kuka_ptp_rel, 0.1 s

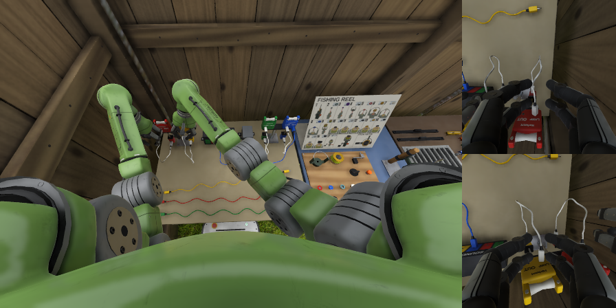R joints -37 27 47 28 51 -112 -16, 519 209 191, -3 29 -96, -1 96 30, 19, tips 19 -18 147, 18 17 147, -18 18 147, -18 -18 147. L joints 20 -17 87 39 54 -140 -57, 483 344 204, 1 -1 -100, 1 100 -1, 22, tips 18 19 147, 18 -19 146, -18 -19 147, -18 19 147. Torso joints 786. Base. Camera 97 0 812, 44 -2 -90, -4 -100 0

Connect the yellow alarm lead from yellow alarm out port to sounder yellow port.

R: PTP_REL {A1 -0.91, A2 -2.24, A3 2.78, A4 0.49, A5 -0.41, A6 -2.20, A7 2.49}
R: GRIP(21.8)
L: PTP_REL {A1 -0.01, A2 0.07, A3 -0.06, A4 -0.03, A5 -0.02, A6 0.02, A7 -0.01}
